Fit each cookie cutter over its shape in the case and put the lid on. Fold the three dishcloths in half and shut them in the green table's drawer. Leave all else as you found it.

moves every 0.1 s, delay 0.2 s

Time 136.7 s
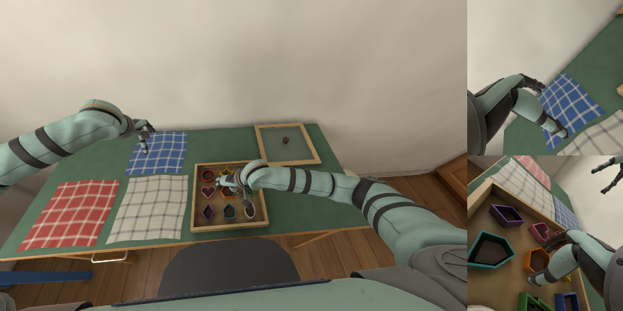C554 R498641310500600500410500543057t512504605i518574605m503574606e591594285 L431604340500600500507500400081t513510603i518411604m503410605e378563265 E495550

R520481519500503500500t500504500i500495500m500496500
R528487525500507500500t500504500
R531490528500508500500t500503500i500498500
R531493528500509500500t500501500
R531496529500510500500t500502500i500498500m500498500
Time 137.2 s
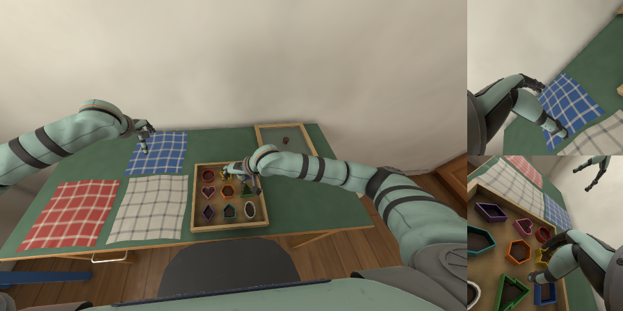C554 R508633320500600500413500549050t512508605i518570605m503570606e600585286 L431604340500600500507500400081t513510603i518411604m503410605e378563265 E495550

R531499529500510500500t500501500i499500500m500499500
R531500529500511500500
R531499529501511500500i500501500m500501500
R531499529501510499500
R531500529500510499500
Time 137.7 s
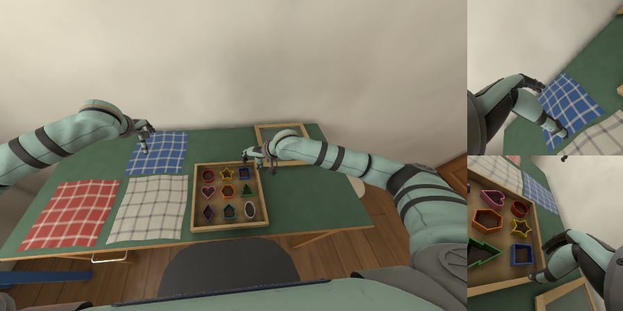C554 R526632336499600500424500565048t513509605i517569605m503569606e607580284 L431604340500600500507500400081t513510603i518411604m503410605e378563265 E495550

R531499529500511500500
R531499528501511500500
R530499529501511500500
R530499529500511499500
R531499528500510499500
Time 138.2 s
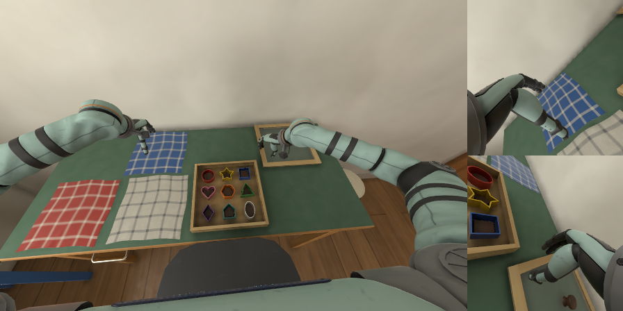C554 R543632352499600500438500579048t513509605i518570605m503570606e610577284 L431604340500600500507500400081t513510603i518411604m503410605e378563265 E495550

R531499529501510500500
R530499529501511500500
R529500527501510500500
R524507522501507499500
R517514515
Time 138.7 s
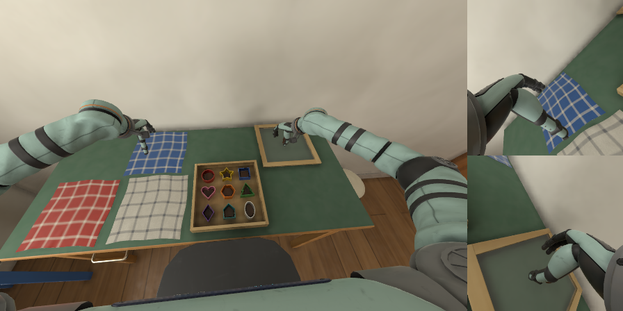C554 R560633369499600500455500590048t513509605i518570605m503570606e608575286 L430604340500600500507500400081t513510603i518411604m503410605e378563265 E495550

R511517510
R508518507
R505516504
R501513500
R500509499
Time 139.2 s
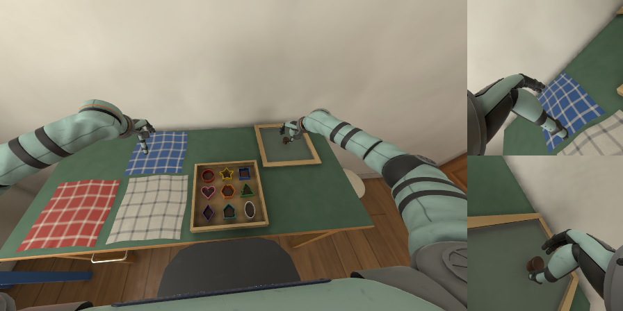C554 R569643376500600500459500591048t513509605i518570605m503570606e602579289 L430604340500600500507500400081t513510603i518411604m503410605e378563265 E495550

R500505499
R500502499
hold
hold
hold
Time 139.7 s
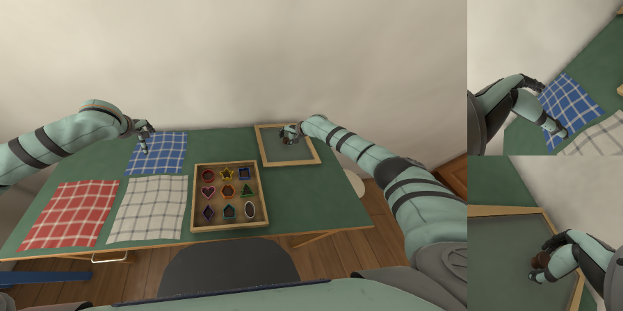C554 R569646376500600500459500591048t513509605i518570605m503570606e601581289 L430604340500600500507500400081t513510603i518411604m503410605e378563265 E495550

hold
hold
R499497498
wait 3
R501499498i500499500m500499500
R501500498t500505500i500497500m500498500
R501500498t500502500i500498500m500497500
